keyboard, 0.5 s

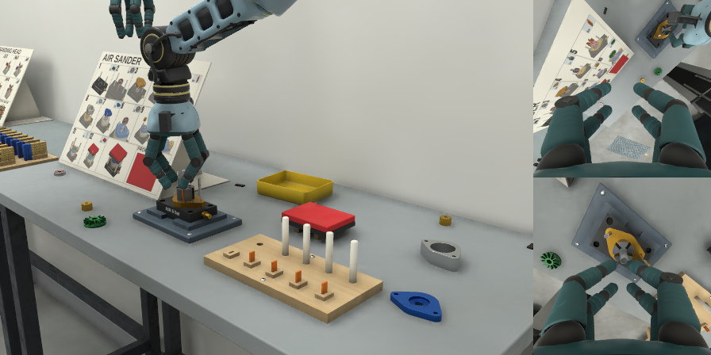R -154 285 932, 2 100 1, 99 -2 -16, 13, tips 19 -15 131, 19 14 131, -19 14 131, -19 -14 131. L -253 46 1123, 0 100 0, -9 0 -100, 28, tips 18 22 131, 19 -22 131, -19 -22 131, -19 22 131. Base. Camera 1258, 0 29 96, 100 1 0

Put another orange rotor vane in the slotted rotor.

R> d30 r37 s49 e8
